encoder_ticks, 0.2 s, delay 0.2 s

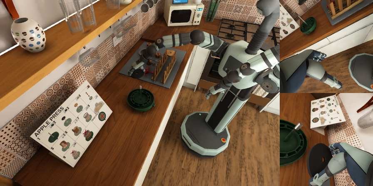R joints 123 -5 -40 62 -32 -20 21, 685 -340 190, 0 -13 -99, 99 -12 2, 81, tips 13 -17 100, 17 94 101, 3 94 103, -10 90 103. L joints 168 3 29 139 1 -17 1, 304 54 161, -40 5 -92, -80 47 37, 81, tips 13 10 103, 18 -89 104, 3 -89 105, -11 -90 102. Torso joints 783. Base. Camera 1044 438 941, -29 -59 -75, -89 45 -1
3446,1993,1590,2753,1687,1816,2285,81,13,-17,100,17,94,101,3,94,103,-10,90,103,3962,2087,2378,3635,2057,1859,2054,81,13,10,103,18,-89,104,3,-89,105,-11,-90,102,783,0,0,2048

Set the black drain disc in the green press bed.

3452,1926,1653,2648,1730,1692,2374,81,12,-13,101,17,90,103,4,91,104,-9,88,103,3961,2088,2378,3635,2057,1860,2054,81,13,10,103,18,-89,104,3,-89,105,-11,-90,102,783,0,0,2048
